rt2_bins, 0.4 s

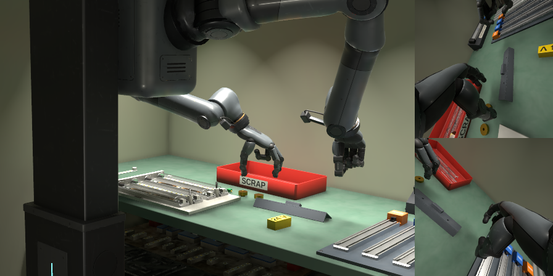R 486 -314 991, -1 0 -100, 98 18 -1, 19, tips 17 22 107, 26 71 109, 6 44 74, -13 40 67. L 497 -47 956, 7 3 -100, -65 76 -3, 71, tips 17 -3 123, 27 -90 125, 6 -90 124, -13 -40 66. Base. Camera -890 -1034 1331, 75 64 -16, 65 -76 2

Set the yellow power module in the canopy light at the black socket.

0 128 128 128 128 128 128 203 128 128 128 128 128 128 128 128 128 128 128 128 73 63 129 124 137 199 69 128 128 128 128 128 128 128 128 128 128 128 128 128 128 128
